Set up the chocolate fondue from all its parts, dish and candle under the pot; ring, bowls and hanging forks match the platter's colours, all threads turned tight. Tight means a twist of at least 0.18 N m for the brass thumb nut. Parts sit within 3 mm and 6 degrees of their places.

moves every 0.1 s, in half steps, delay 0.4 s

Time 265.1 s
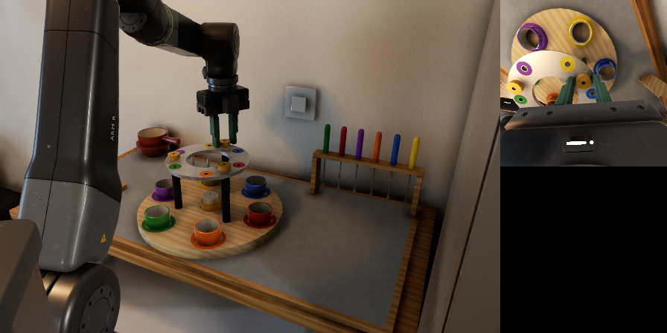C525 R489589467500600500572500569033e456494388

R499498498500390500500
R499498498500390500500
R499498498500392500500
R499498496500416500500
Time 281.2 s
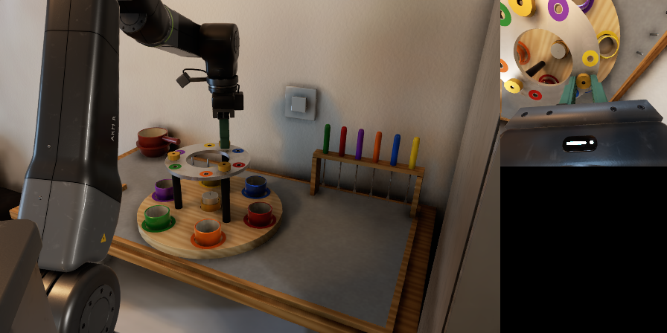C525 R489590467500600500494500600025e456494388

R497500499502590499500
R497498499502608499500
R497498499502610499500
R499498498502610499500
R500498500502612499500
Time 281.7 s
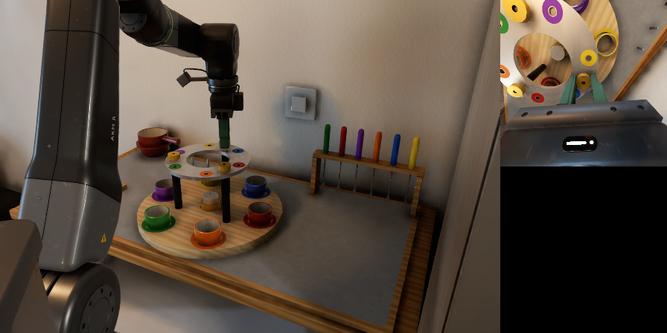C525 R489590467500600500519500598024e456494388

R500500500502612499500
R498500501502612499500
R500498500502610499500
R500498500502610499500
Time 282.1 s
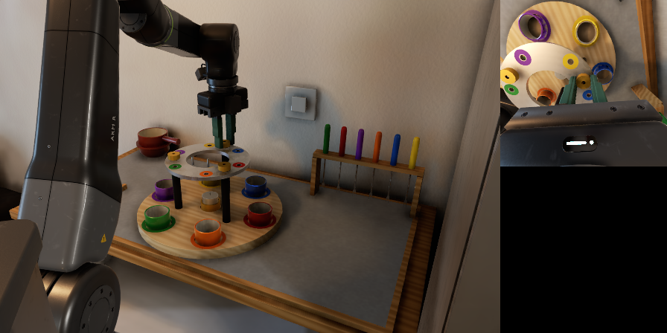C525 R489590467500600500580500560024e456494388

R500498500501612497500
R500498500499612498500
R500498500500610500500
R500500500502610499500
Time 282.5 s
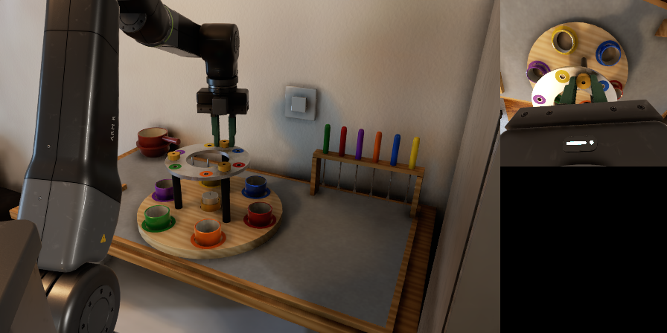C525 R489590467499600500595500468024e456494388

R500498500502610499500
R502498499500612500500
R502498499500612500500
R501500497501604497500
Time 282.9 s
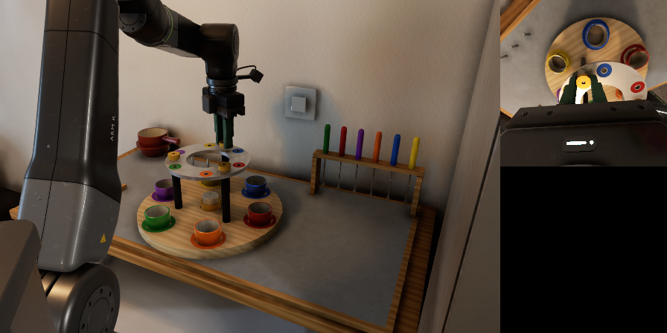C525 R488590467500600500538500408024e456494388

R499498498501566497500
R497498499500526500500
hold
hold
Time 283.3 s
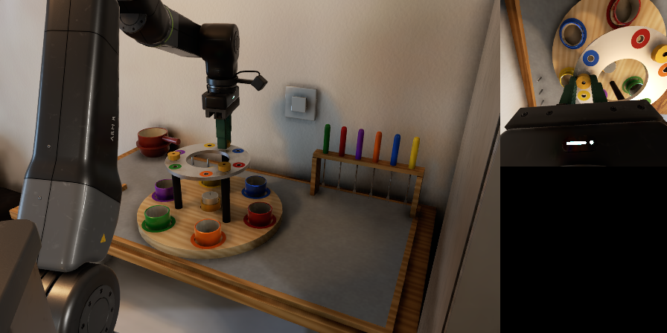C525 R489590467500600500458500409025e456494388

R499498498502502499510
hold
hold
R499500498500502500500
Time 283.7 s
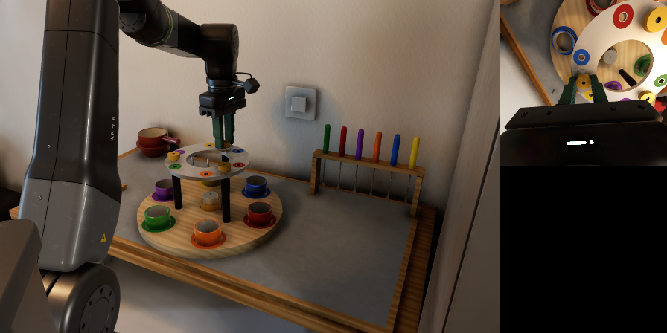C525 R489590467500600500441500419026e456494388

hold
hold
hold
R499482496500500500540
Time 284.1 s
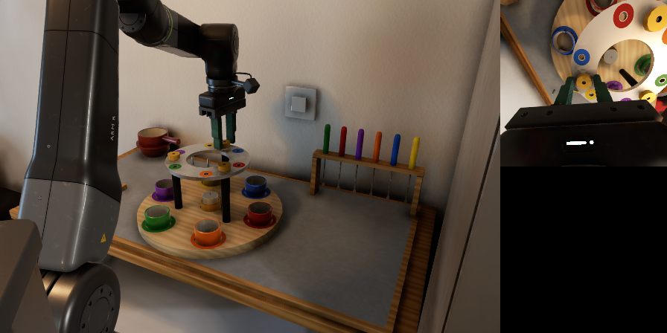C525 R489590467500600500441500420036e456494388

R499468498500500500540
R494468502499496498540
R488480509499488498540
R472492528498470494540
R459500548496450489534
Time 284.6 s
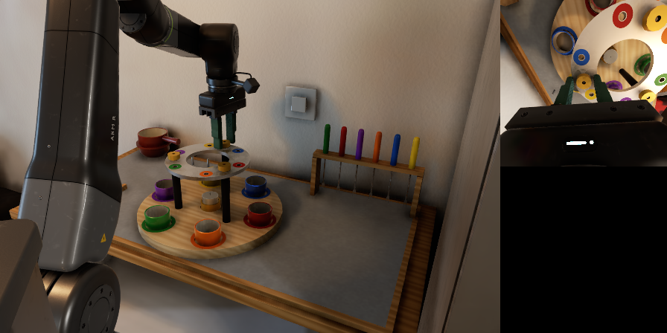C525 R489588467500600500440500420036e456494387

R444506565494436485500
R435508575496428484500
R433510580498424484500
R433510582502422482500
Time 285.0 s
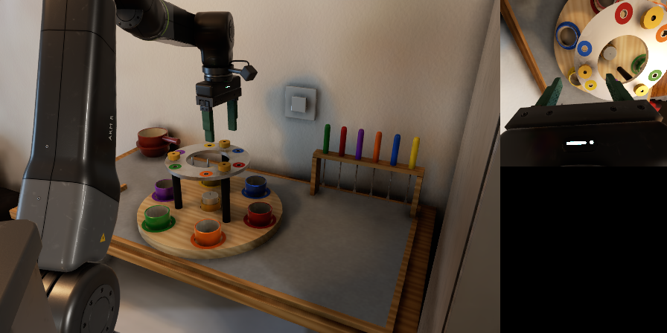C525 R486584471502600499450500413090e454495389

R433510582504424483500
R433512582507424484500
R432516585509424486500
R432520585512424487500
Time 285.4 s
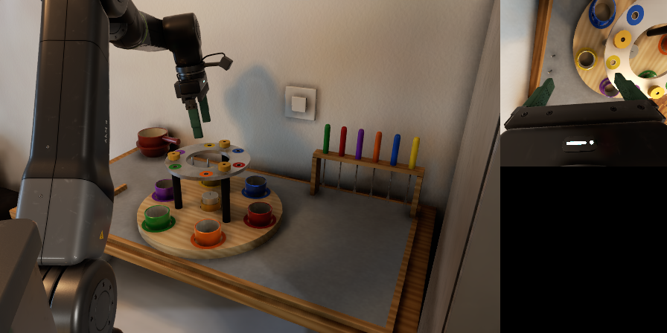C525 R472586487515599500502500400110e446501400

R430522583513424490500
R430524583516426492500
R429530582516428492500
R430534579517428493500
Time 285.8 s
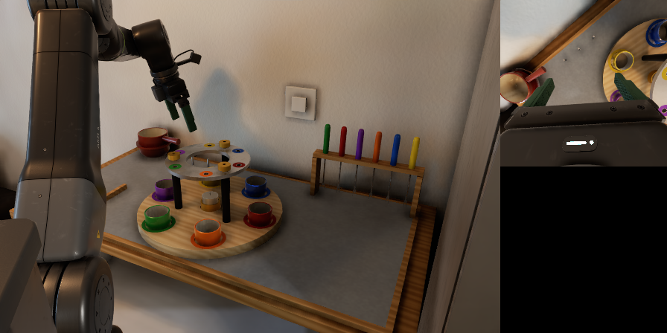C525 R455590509523596518564500423110e436510410

R434536573516432498500
R441534564514440499500
R458526547511456500500
R474516527507474502500
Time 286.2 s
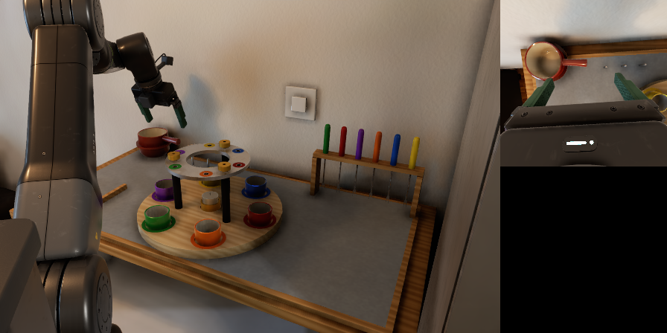C525 R441596525515592537593500463110e432515415

R492506512505488502500
R498502501
hold
hold
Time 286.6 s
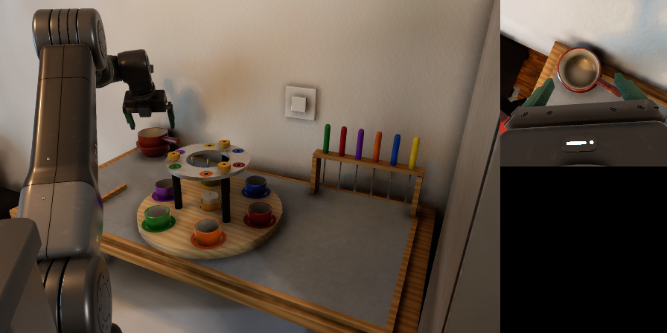C525 R428604540496587549600499509110e430525423

R501504502500510500500
R500510506500520500500
R496522512500520500500
R498532518500516500500
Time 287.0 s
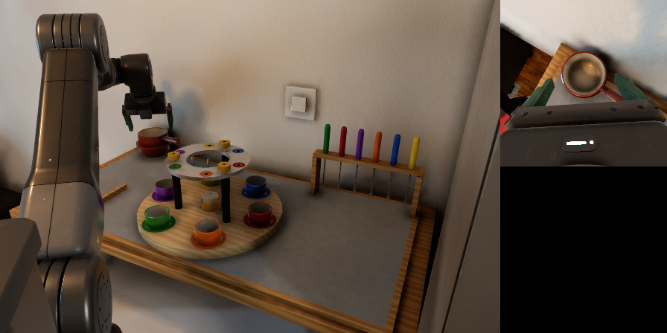C525 R427604541494586550599500513110e430526423

R500534517500510500500
R501526514
R500512506
hold
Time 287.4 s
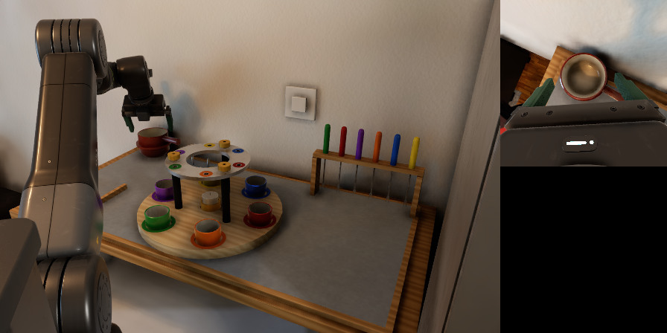C525 R427607543499587550600500502110e428529425

hold
hold
R499498498500500500473
hold
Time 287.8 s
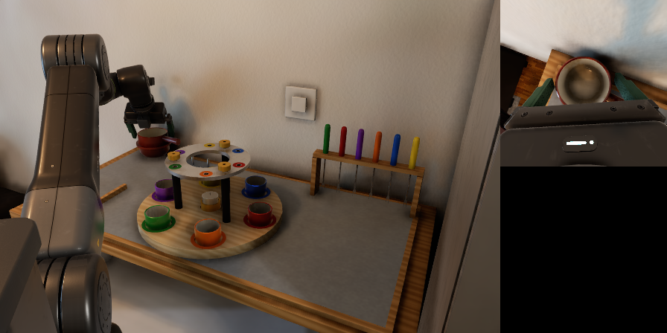C525 R427613547502587550600500497110e427535429

hold
hold
hold
hold
hold
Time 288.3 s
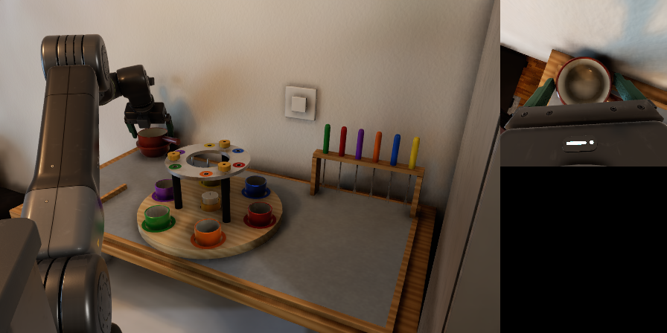C525 R427613547502587550600500497093e427535429

hold
R504486488500502500500
R508470476500504500500
R520448458502514499500
R533434442500522500500
R538426433500526500500
R543428429500528500500
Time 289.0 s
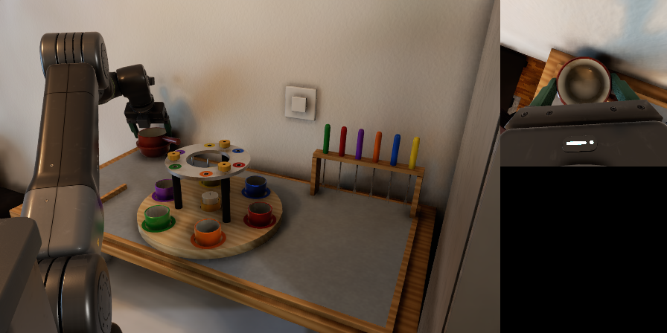C525 R427612545502587550600500496093e427533428

R544430427500530500500
R545432424500530500500
R545438422500532500500
R548442419499534498500
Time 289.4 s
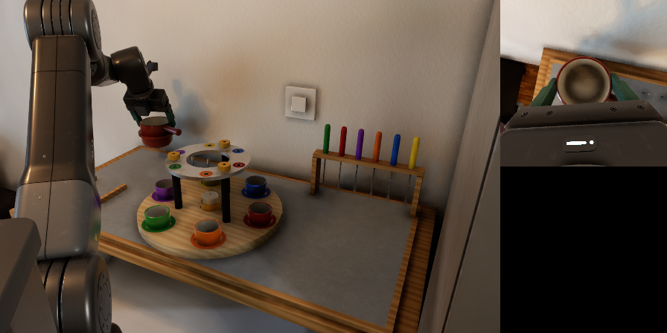C525 R435598533510587549598500479093e429519418

R549446416499534498500
R552452413500534500500
R553458410500536500500
R552464409500536500500
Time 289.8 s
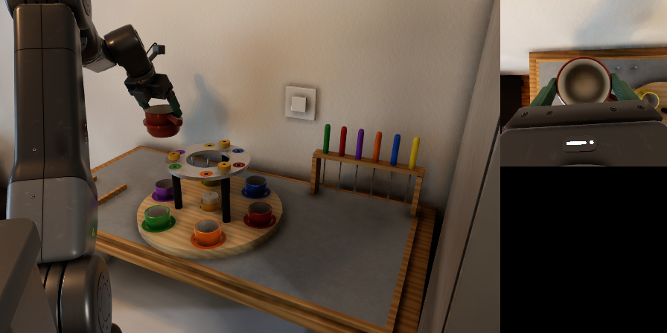C525 R446583514523587544589500454093e434502400

R552470407500536500500
R552476407497536499500
R552482409497536499500
R552488409500538500500
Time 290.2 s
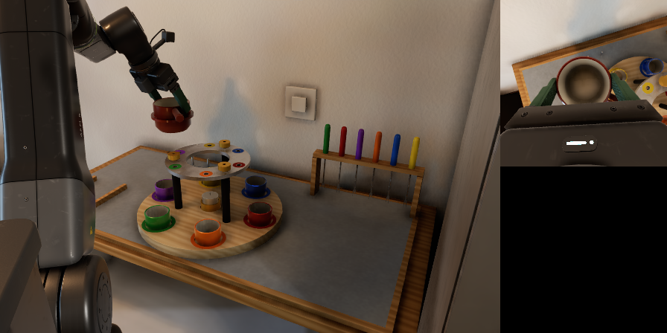C525 R456575497533586538576500435093e436495389

R552490407500538500500
R552490407499536498500
R549492410500534500500
R543496419500532500500
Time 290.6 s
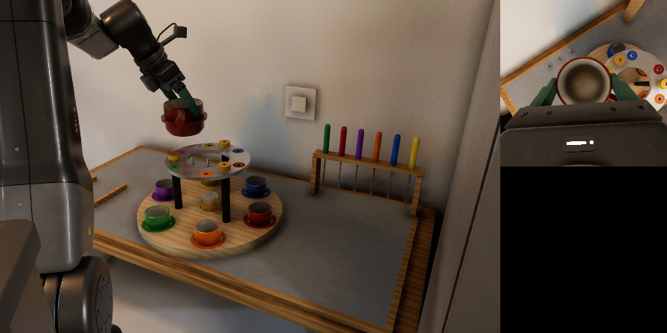C525 R469570474543587526552500414093e441487373

R531502443498524501500
R515508468498512501500
R506518487499506498500
R500524496
